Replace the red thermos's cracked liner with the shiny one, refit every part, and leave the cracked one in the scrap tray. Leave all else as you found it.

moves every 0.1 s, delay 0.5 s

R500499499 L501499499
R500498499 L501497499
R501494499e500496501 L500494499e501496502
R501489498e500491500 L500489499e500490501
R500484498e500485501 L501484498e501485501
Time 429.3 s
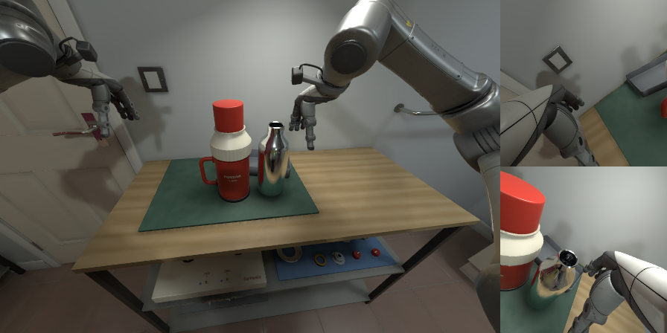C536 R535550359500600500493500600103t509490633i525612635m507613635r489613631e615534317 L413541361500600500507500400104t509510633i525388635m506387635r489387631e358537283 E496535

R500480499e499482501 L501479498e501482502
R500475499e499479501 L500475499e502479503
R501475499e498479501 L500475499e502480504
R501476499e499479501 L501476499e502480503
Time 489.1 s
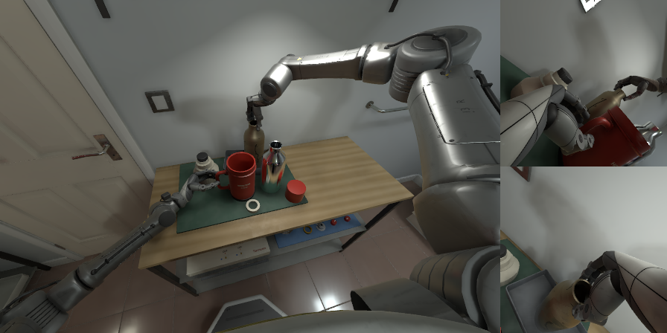C546 R505598411500600500460500591044t513519634i525580636m507579635r489572631e584524339 L464634364598500520520500402030t515472634i525427635m507426635r489426631e379623251 E489546

R507469486t499493500i500509500m499511500r500514500
R515472472t499496500i500505500m500507500r500512500
R521484460m500502500r500506500
R525496454
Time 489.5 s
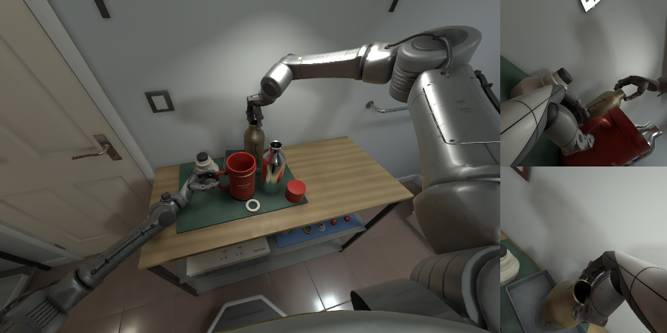C546 R504596411500600500460500591048t513518634i525582636m507581635r489575631e584523339 L464634363598500520520500402030t515472634i525427635m507426635r489426631e379623251 E489546

R526507452499501500500e530490480
R525512451m500499500
R523512455t500501500
R520510462
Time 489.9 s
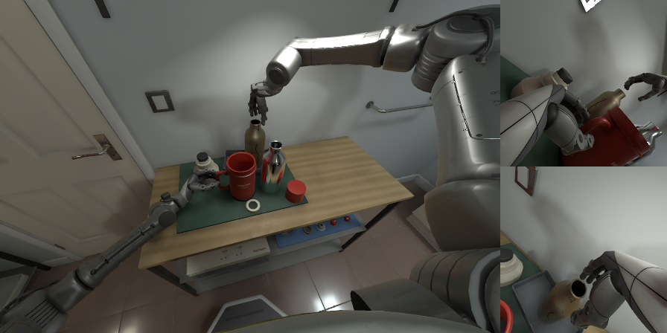C546 R510585400500600501460499591063t512511634i525590636m506591635r489590631e594515333 L464634363598500520520500402030t515472634i525427635m507426635r489426631e379623251 E489546

R513507474
R505503488
R500500497499500499500
hold
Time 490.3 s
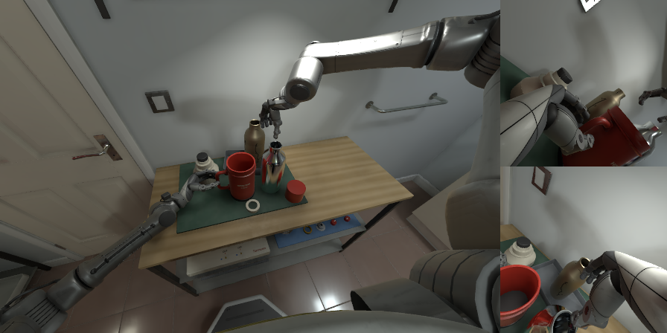C546 R520590381499600501461499592062t512511634i525590636m506590636r489590631e607512323 L464634364598500520520500402030t515472634i525427635m507426635r489426631e379623252 E489546

hold
hold
hold
hold
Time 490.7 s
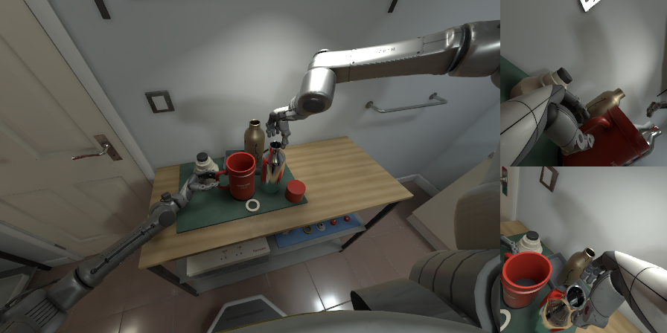C546 R523591374500600500461500592061t512512634i525590636m506590636r489590631e611512321 L464634364598500520520500402030t515472634i525427635m507426635r489426631e379623252 E489546

hold
R500504499t500502500i500498500m500498500r500498500
R501509499t501505500i500495500m500495500r500495500
R501514499m500495500
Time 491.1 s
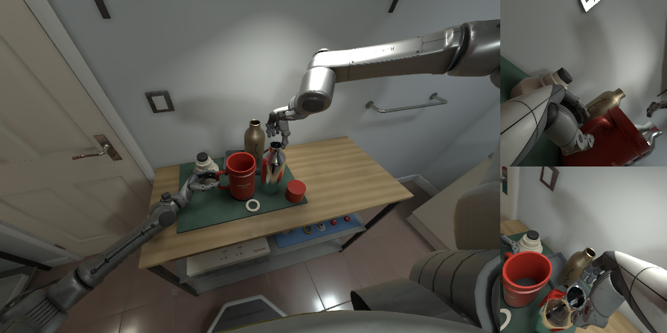C546 R523591374500600500460500592061t512512634i525590636m506590636r489590631e611512321 L464634364598500520520500402030t515472634i525427635m507426635r489426631e379623252 E489546

R500516499t501504500i500495500m500495500r500495500
R500513499t501504500i500494500m500495500r500495500
R500508498i500494500m500495500r500495500
R500504498t501504500i500493500m500495500r500495500
Rt501504500i500497500m500495500r500495500
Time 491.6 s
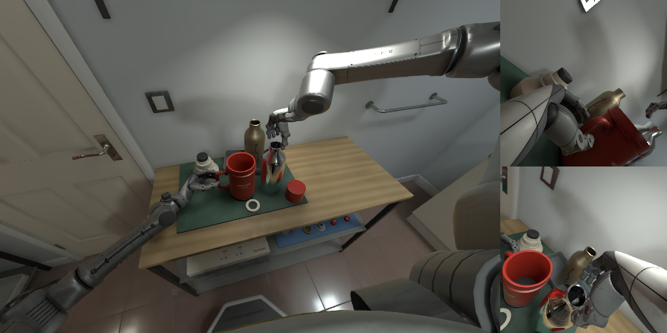C546 R524593374500600500461500592058t513514634i525588636m506588636r489589631e611513321 L464634364598500520520500402030t515472634i525427635m507426635r489426631e379623252 E489546

Rt500499500i499499499m500495500r500495500
Rm500494500r500495500
Rt500506499i499493499m500498499r500494500
Rt502521496i499487498m500497498
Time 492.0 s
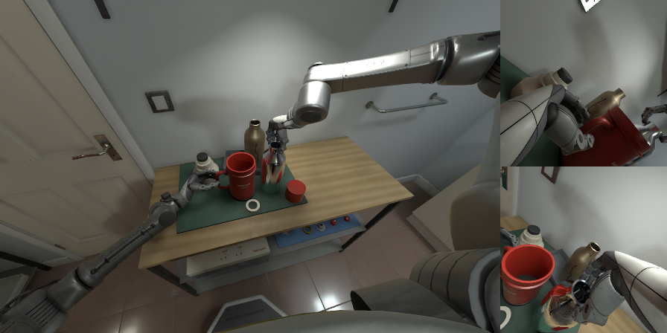C546 R524599374500600500460500592045t513519634i525580636m506581636r489581631e610516323 L464634364598500520520500402030t515472634i525427635m507426635r489426631e379623251 E489546

Rt503532492i499482496m500494497
Rt503533491i498481495m500492497
Rt503532491i498479494m500491497
R500497499t503531491
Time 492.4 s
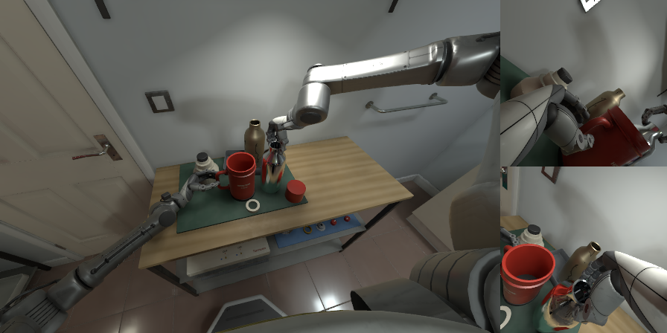C546 R524600374500600500460500592044t513518634i525579635m506577636r489576631e610516323 L464634364598500520520500402030t515472634i525427635m507426635r489426631e379623252 E489546

R500494499t503531491
R499488499t503531491e498493498
R499481498t503531491
R500472498t503531491r500499500
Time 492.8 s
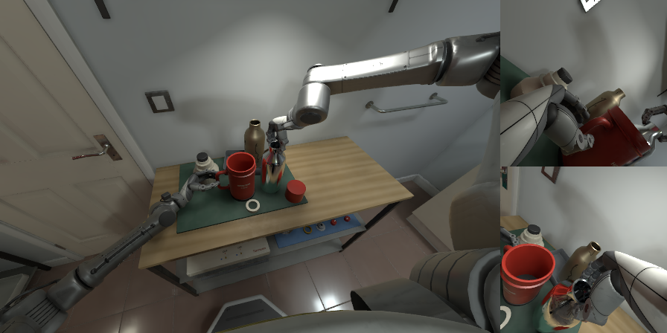C546 R524600374500600500460500592040t514522634i525578636m506577635r489572631e610516323 L464634364598500520520500402030t515472634i525427635m507426635r489426631e379623251 E489546

R499464498t503531491
R499457498t503531491
R499452499t503531491
R498448499t503531491e500484491
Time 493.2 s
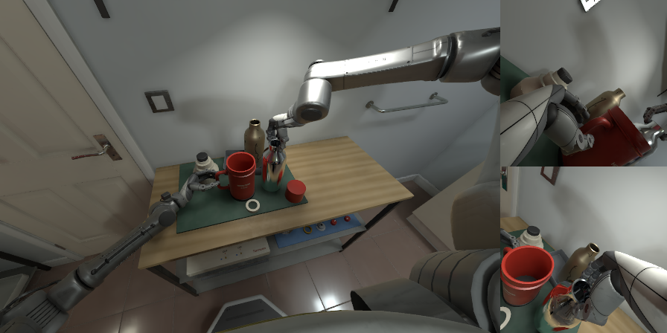C546 R524595374500600500461500592039t514522634i525578636m506577635r489572631e610513321 L464633364598500520520500402030t515472634i525427635m507426635r489426631e380624251 E489546

R498447498t503531491e498483492
R498449498t503531491e497485493
R496452498t503531491
R491460497t503531491
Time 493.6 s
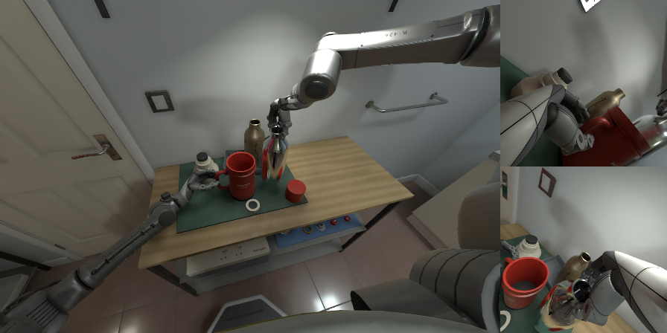C546 R523578374500600500461500592039t514522634i525578636m506577635r489571631e612508317 L464633364598500520520500402030t515472634i525427635m507426635r489426631e379624251 E489546

R485469496t503531491
R476480495t503531491m500491498
R468488493t503531491
R460494492t503531491e468487515
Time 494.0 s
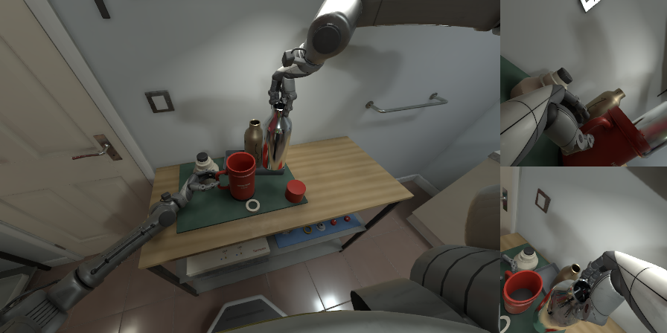C546 R522557374500600500461500592039t514522634i525578636m506577635r489571631e611501313 L464633364598500520520500402030t515472634i525427635m507426635r489426631e379623251 E489546

R456497491t503531491e464487515
R459498491t503531491e465490514
R466498492t503531491
R475497493t503531491
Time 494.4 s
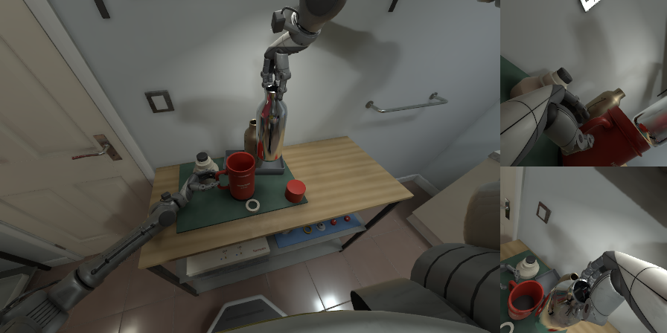C546 R513548373500600500461500592039t514522634i525578636m506577635r489571631e604497316 L464633364598500520520500402030t515472634i525427635m507426635r489426631e379623251 E489546

R483498495t503531491
R491498497t503531491
Rt503531491
Rt503531491
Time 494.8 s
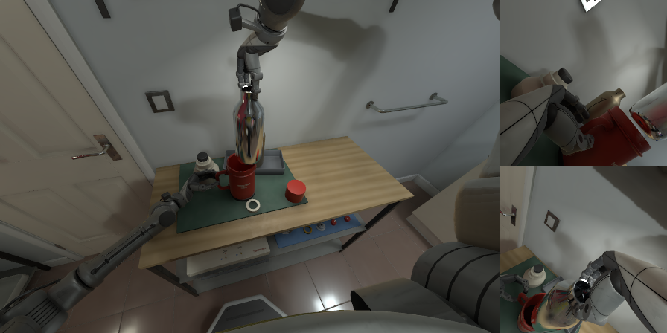C546 R497547370500600500461501592039t514522634i525578636m506577636r489571631e593493321 L464634364598500520520500402030t515472634i525427635m507426635r489426631e380623251 E489546

Rt503531491
Rt503531491
Rt503531491
R501500499t503531491
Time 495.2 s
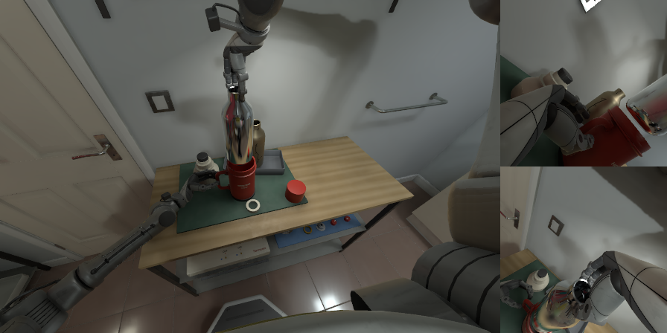C546 R490547369500600500461500592039t514522634i525578636m506577636r489571631e585491323 L464634364598500520520500402030t515472634i525427635m507426635r489426631e379623251 E489546

R502501499t503531491
R503504499t503531491
R502507499t503531491
R501512499t503531491
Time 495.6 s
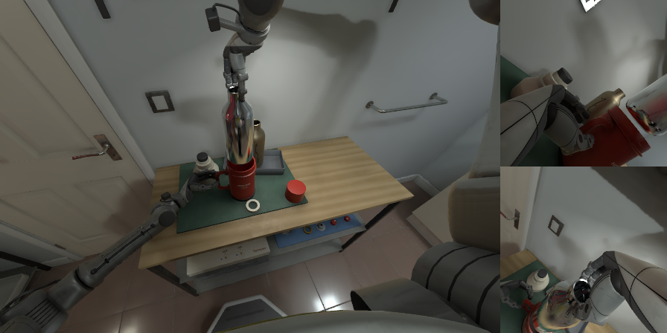C546 R490547369500600500460500592039t514522634i525578636m506577636r489571631e585491323 L464634364598500520520500402030t515472634i525427635m507426635r489426631e379623251 E489546

R500519499t503531491
R500526498t503531491
R501532499t503531491e496510508
R501534499t503531491e494510508
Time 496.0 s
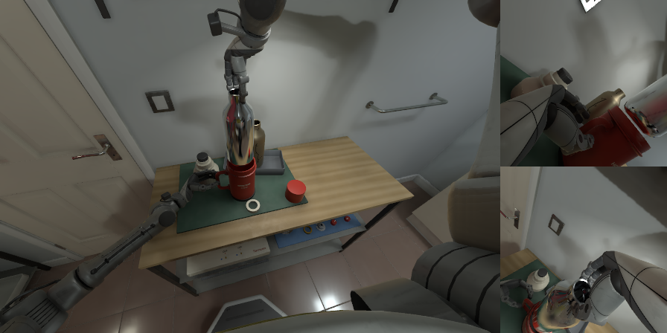C546 R491549369500600500461500592039t514522634i525578636m506577636r489571631e586492323 L464634364598500520520500402030t515472634i525427635m507426635r489426631e379623251 E489546

R501535498t503531491i498478494
R500536498t503531491
R500535499t503531491
R501535498t503531492
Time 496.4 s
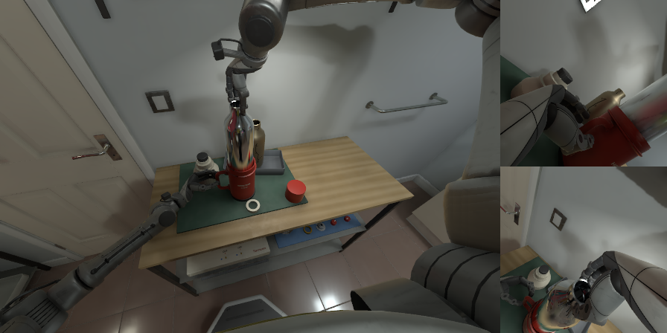C546 R491561369500600500460500592039t514522634i525578636m506577636r489571631e585495326 L464634364598500520520500402030t515472634i525427635m507426635r489426631e379623251 E489546

R501535498t503531492
R501532499t503531492e491513510
R500527499t503531492
R500519498t503531491m500492497
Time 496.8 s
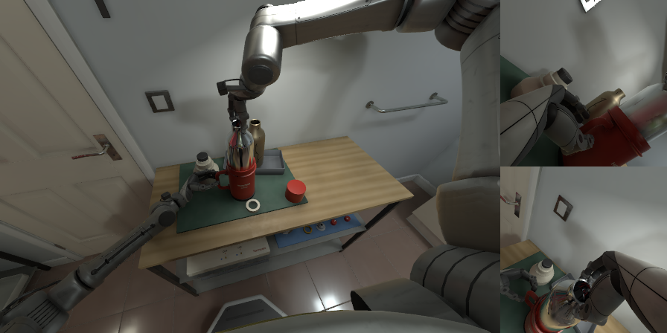C546 R491578369500600500460500592039t514522634i526578636m506577636r489571631e583501330 L464633364598500520520500402030t515472634i525427635m507426635r489426631e380624251 E489546

R501513498t504531491
R501506499t504531491
Rt504531491
Rt504531492
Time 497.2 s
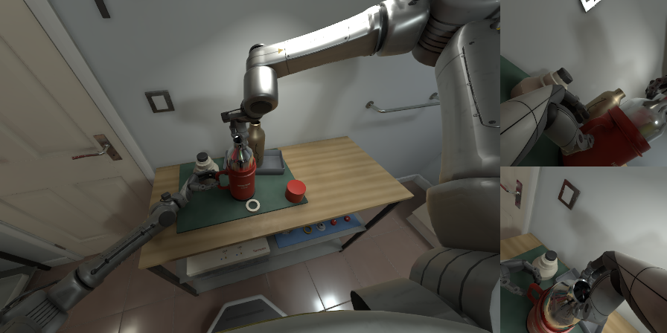C546 R491593369500600500460500592039t514522634i526578636m506577636r489571631e580507334 L464634364598500520520500402030t515472634i525427635m507426635r489426631e379623251 E489546

Rt504531492
R500500499t504531492i496478494
R501501499t502516497i498489498m500496499
R501501498500501500500t500500499i501500500m500500501
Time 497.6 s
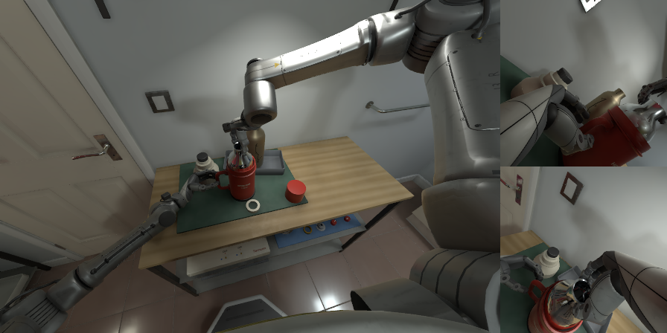C546 R491597369500600500460500592039t514522634i526578636m507577635r489571631e580509335 L464634364598500520520500402030t515472634i525427635m507426635r489426631e379623251 E489546

Rt500499500i501500500m500501500r500501500
R501500499i500501500
R501499499t500500501m500501499r500502500
R501496499t500499500i500501500m500501500r500502500
R501490499500504500500t499496500i500505500m500505500r500506500
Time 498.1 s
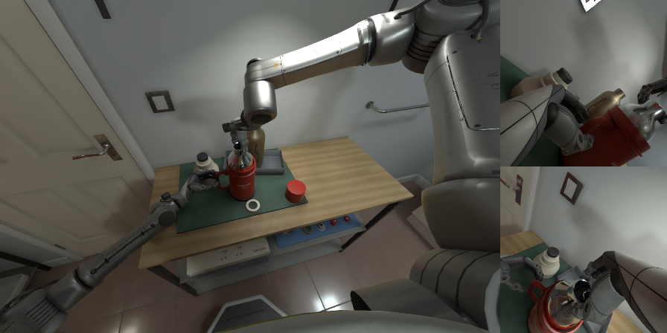C546 R491597369500600500461500592040t514521634i525579636m507577635r489571631e580509336 L464634364598500520520500402030t515472634i525427635m507426635r489426631e379623252 E489546

R501483499501510500500t499494499i500508499m500508500r500512500
R506487499501514500500t499493500i499510500m500510500r500514500
R515499500500515500500t499492500i499510500m500511500r500515500
R527514501500515499500t499492500i499509500m500510500r500514500
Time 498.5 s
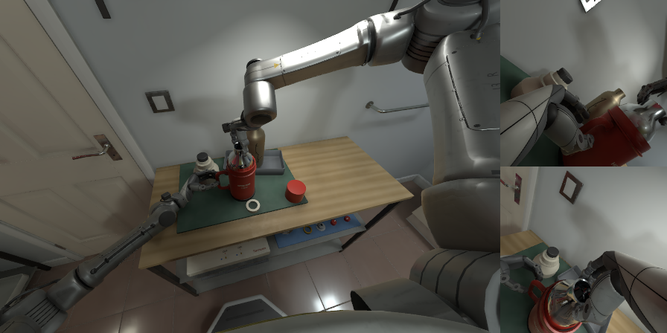C546 R491597369500600500461500592044t513519634i526580636m507579635r489572631e580509335 L464634364598500520520500402030t515472634i525427635m507426635r489426631e379623251 E489546

R536525502500515499500
R540531502500515500500e512514502
R539534501500515500500e511516503
R533538496500515500500e505519506
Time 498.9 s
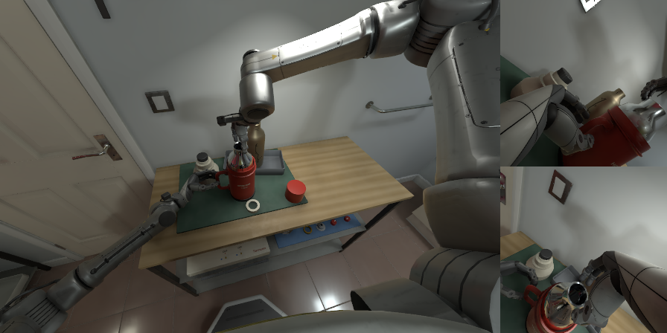C546 R493592369500600500476500597059t512513634i526589636m507588635r489585631e579506335 L464634364598500520520500402030t515472634i525427635m507426635r489426631e379623252 E489546

R525542490500515499500
R512544483500515499500
R498543476500515500500
R487540472501515500500
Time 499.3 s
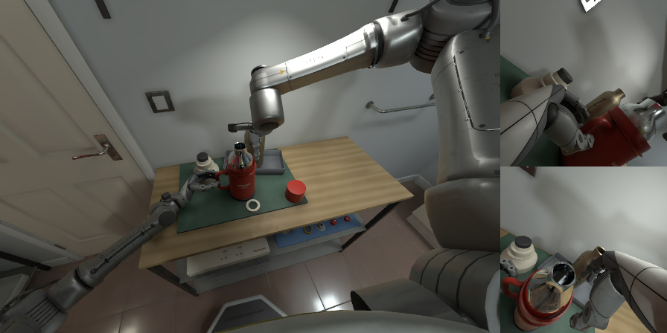C546 R506602370500600500496500600073t511506634i525596635m507596635r489596631e583509335 L464634364598500520520500402030t515472634i525427635m507426635r489426631e379623251 E489546

R479537469501515499500
R476536469500515499500
R477537471500515500500
R482536476500515500500
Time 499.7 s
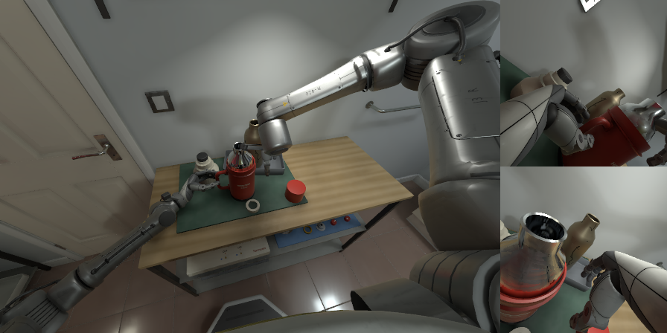C546 R516622365500600499522501598074t511506634i525596635m507596635r489597631e579522341 L464634364598500520520500402030t515472634i525427635m507426635r489426631e379623251 E489546

R488534483500515500500
R494525490500511500500
R499511496500505500500
R501501499
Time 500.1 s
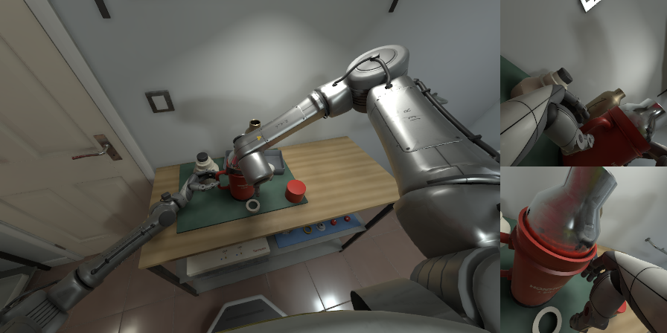C546 R508639353500600500544500590074t511506634i525597635m507596635r489597631e560539347 L464634364598500520520500402030t515472634i525427635m507426635r489426631e380623251 E489546

hold
hold
hold
hold
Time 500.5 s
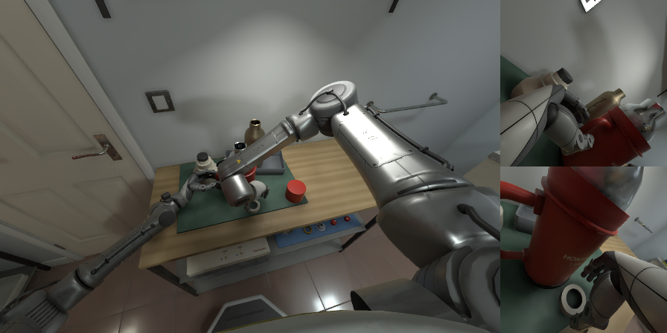C546 R503651347501600500559499581074t511506634i525597635m507596635r489597631e552550347 L464634364598500520520500402030t515472634i525427635m507426635r489426631e380623251 E489546

R501499500
hold
R501500500
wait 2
R501502499500500501500t500503500i500498500m500498500r500499500
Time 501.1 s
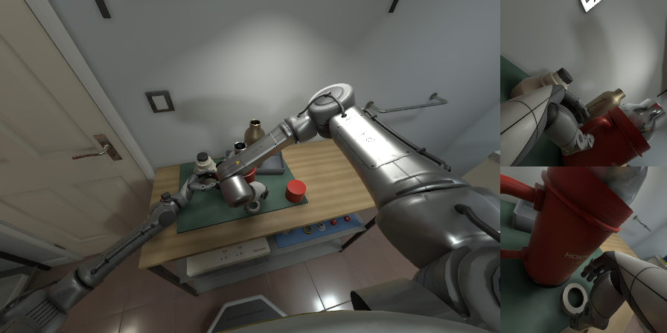C546 R503652347501600500560499580074t511506634i525597635m507596635r489597631e552551347 L464634364598500520520500402030t515472634i525427635m507426635r489426631e379623251 E489546

R501506498t501506500i500495500m500495500r500495500
R501510498i500495500
R500511498t501505500i500495500m500495500r500495500
R500509499t501504500i500495500m500495500r500495500
R501506499t501504500i500495500m500495500r500495500
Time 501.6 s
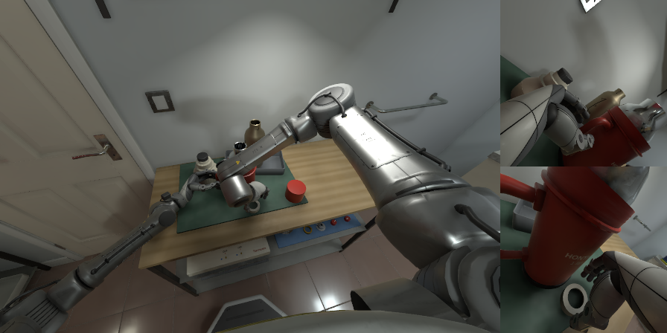C546 R503652347501600500560500580074t511506634i525596635m507596635r489597631e552551347 L464634364598500520520500402030t515472634i525427635m507426635r489426631e379623251 E489546

Rt501504500i500495500m500495500r500495500
R501500499t501504500i500495500m500495500r500495500
Rt500499500i500495500m500495500r500495500
Rt500502500i500499500m500499500r500495500
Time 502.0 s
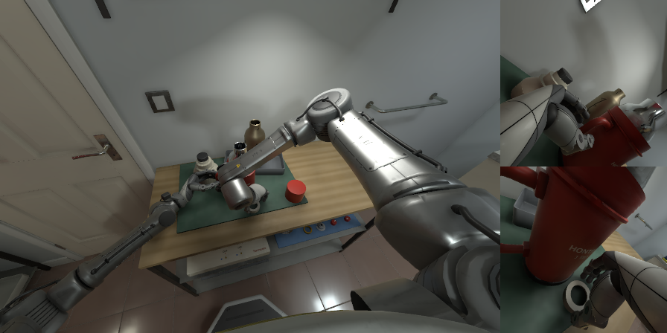C546 R503656347500600500560500580062t512512634i525591635m507590635r489591631e551555347 L464634364598500520520500402030t515472634i525427635m507426635r489426631e379623251 E489546

Rt501509499i500497499m500499499
Rt501516498i499495499m500499499
Rt501516498i499494499m500497499
Rt501515498i499491499m500494499r500499500
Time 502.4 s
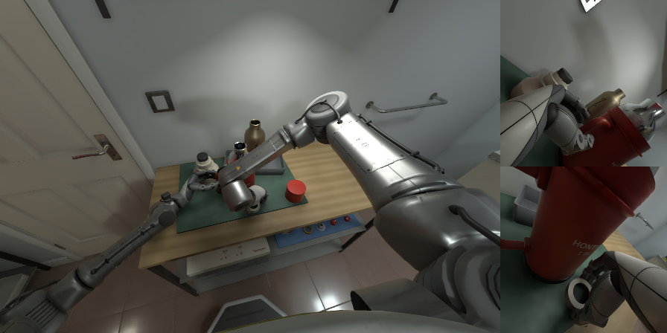C546 R503658347500600500560500580054t513515634i525586635m507585636r489585631e551555347 L464634364598500520520500402030t515472634i525427635m507426635r489426631e379623251 E489546

Rt501514498r500498500
R501498499t501514498
R501494499t500514498
R501486499t500514498
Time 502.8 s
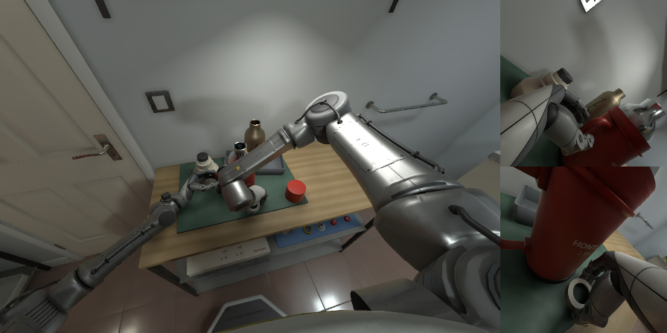C546 R503658347500600500560500580053t513517634i525586635m507586635r489581631e551555347 L464634364598500520520500402030t515472634i525427635m507426635r489426631e379623251 E489546

R501477499t500514498
R501464500t500514498
R501453499t500514498
R501446499t500514498
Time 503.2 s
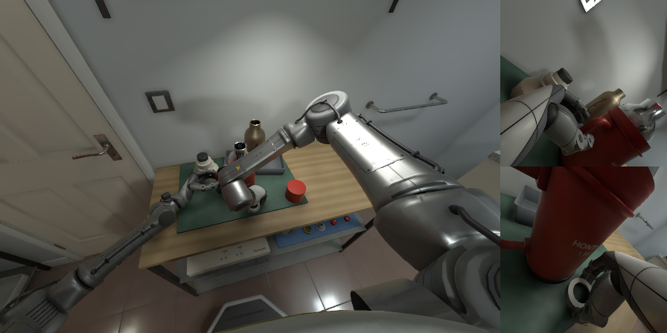C546 R503657347500600500560500580052t513517634i525586635m507585635r489579631e551555347 L464634364598500520520500402030t515472634i525427635m507426635r489426631e379623251 E489546

R500444499t500514498
R501444499t500514498
R501444500t500514498e512459492
R500444501t500514498
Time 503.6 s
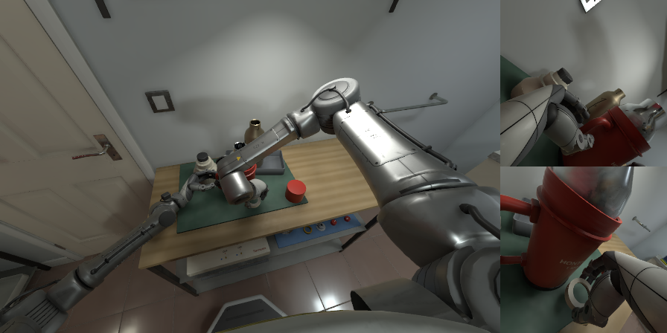C546 R503642347500600500560500580052t513517634i525585635m507585635r489579631e554544347 L464634364598500520520500402030t515472634i525427635m507426635r489426631e379623251 E489546

R499444502t500514498
R497445506t500514498
R494446512t500514498
R489453521t500514498
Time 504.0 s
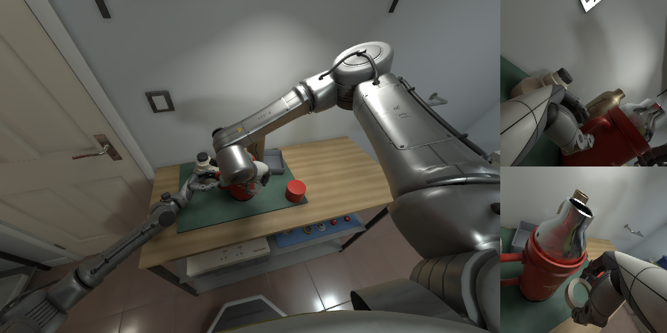C546 R503618347500600500560500580052t513517634i525585635m507585635r489579631e559526345 L464634364598500520520500402030t515472634i525427635m507426635r489426631e379623251 E489546

R484461530t500514498
R480475536t500514498
R480488536t500514498
R486503525501500501500t500514498
